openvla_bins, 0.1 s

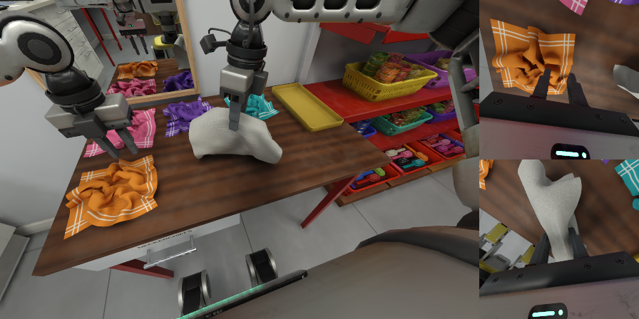R -6 -93 377, -12 67 73, 34 -67 66, 35. L -271 -22 373, 0 64 77, 95 -24 20, 31. Base. Head -17 50. Camera 1100, 0 -64 -77

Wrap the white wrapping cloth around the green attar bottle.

131 125 127 125 132 139 68 128 128 128 128 128 128 71 128 128 128 128 128
